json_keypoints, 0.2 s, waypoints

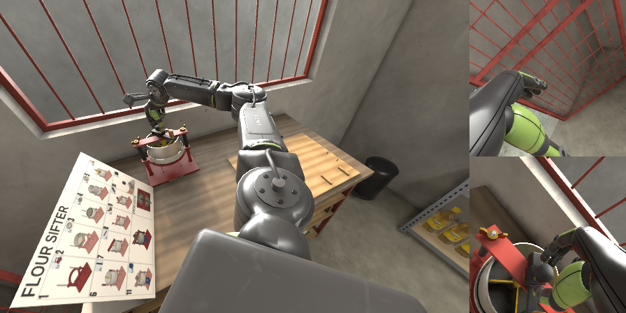R 541 -568 251, -1 1 -100, 90 -44 -1, 35, tips 15 22 124, 24 72 126, 6 72 125, -10 40 66, -21 40 59. L 374 343 416, 1 0 -100, -98 -17 -1, 96, tips 15 12 123, 21 -106 124, 4 -106 125, -13 -107 122, -28 -104 102. Base. Head -72 42. Camera 48 -80 640, 23 -71 -67, -95 -31 0
{"right": {"points": [542.2, -569.2, 370.6, 516.2, -556.3, 251.0, 565.9, -580.6, 250.3], "thumb": [14.7, 21.7, 124.2], "index": [24.0, 72.3, 125.6], "middle": [6.4, 71.9, 125.5], "ring": [-9.6, 40.3, 66.0], "little": [-21.0, 39.7, 59.0]}, "left": {"points": [373.1, 343.6, 535.7, 317.4, 333.3, 415.1, 431.6, 353.5, 416.4], "thumb": [15.0, 12.0, 123.1], "index": [21.1, -105.7, 124.2], "middle": [4.0, -106.2, 125.3], "ring": [-12.5, -106.9, 121.5], "little": [-28.1, -104.4, 102.2]}, "base": [0.0, 0.0, 0.000], "head": [-1.257, 0.732]}

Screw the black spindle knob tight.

{"right": {"points": [542.6, -569.9, 370.4, 514.5, -566.8, 250.5, 569.6, -571.5, 250.2], "thumb": [14.8, 21.0, 124.3], "index": [23.9, 72.5, 125.7], "middle": [6.3, 72.5, 124.8], "little": [-21.1, 38.6, 59.9]}, "left": {"points": [373.0, 343.6, 535.8, 317.3, 333.3, 415.2, 431.5, 353.5, 416.5]}, "head": [-1.254, 0.732]}
